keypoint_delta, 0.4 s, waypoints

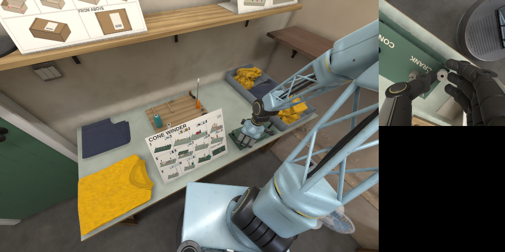R 334 724 431, 1 100 1, -53 1 -85, 20, tips 0 -22 175, 30 16 177, 0 21 178, -30 18 177. Base. Camera 1596, 0 81 59, 100 0 0

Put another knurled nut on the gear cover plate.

R500508500492500487508500513t500507498i500498500m500493498r500498500 B500500499
